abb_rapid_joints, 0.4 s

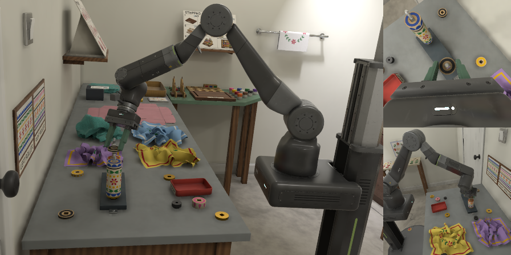R joints 9 54 65 39 58 86, 688 -34 137, 23 50 -84, 91 -42 0, 43. Torso joints 482. Base. Camera 530 1231 592, -8 -96 -28, -100 6 8
MoveAbsJ [9.2,53.8,64.8,38.6,58.0,85.6], vmax, fine, tool0;
g_MoveTo 42.7;
Set_torso [482.1];
Set_base [0.0,0.0,0.0];

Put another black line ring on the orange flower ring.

MoveAbsJ [9.2,56.0,65.2,39.7,55.9,83.6], vmax, fine, tool0;
g_MoveTo 32.5;
